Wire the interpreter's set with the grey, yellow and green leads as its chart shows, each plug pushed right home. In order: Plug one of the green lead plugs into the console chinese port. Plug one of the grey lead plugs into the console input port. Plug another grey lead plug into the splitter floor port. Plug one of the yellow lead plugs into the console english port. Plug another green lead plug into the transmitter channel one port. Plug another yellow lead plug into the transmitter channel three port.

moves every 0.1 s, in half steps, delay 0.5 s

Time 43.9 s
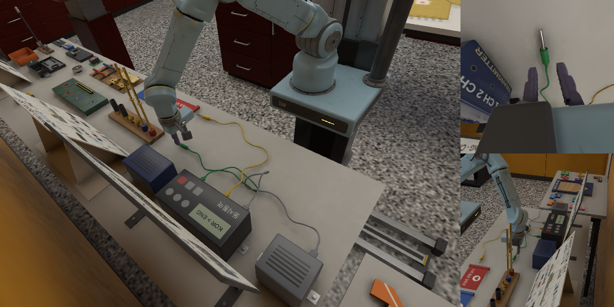C548 R439651403500600500562500578029e492540419

R500508502
hold
hold
hold
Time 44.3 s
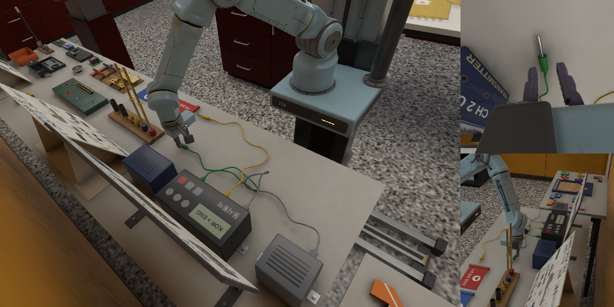C548 R440658404500600500562500578028e489544418

R506488497500490500500
R511476491500478500500
R516466486500456502500
R518464484500438500500e511470525
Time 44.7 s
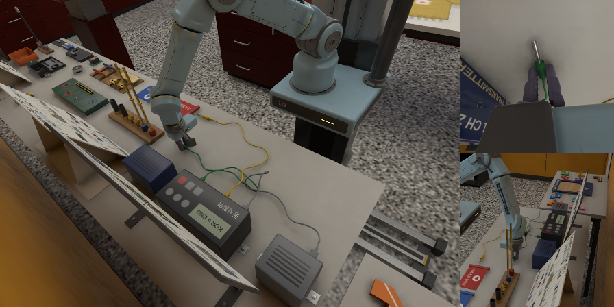C548 R440660404500600500562500578013e489545418

R520464482500430500500
R523466478500426500500
R526472471500424498500
R526478469500424498500
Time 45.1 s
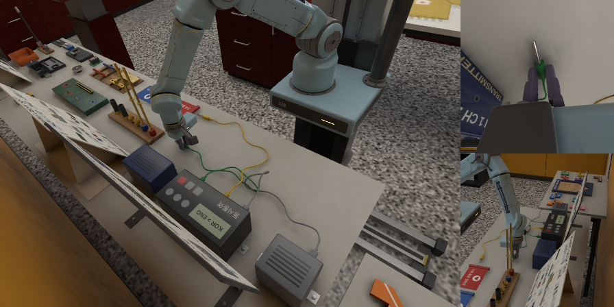C548 R442656403500600500552500585013e491541419

R526492465500424500500
R525500461498424500500
R516510464498432500500
R508516469500440500500
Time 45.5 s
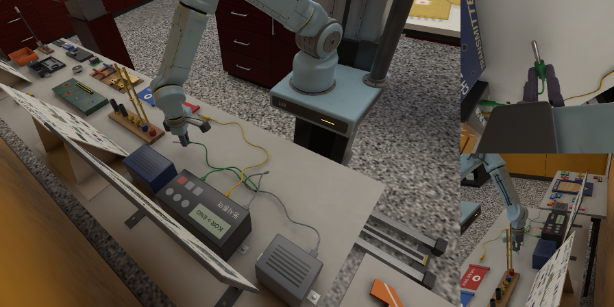C548 R447649398500600500500500600013e493535424

R503518470500458500500
R501516474500476500500
R502512486500490500500
R500504496
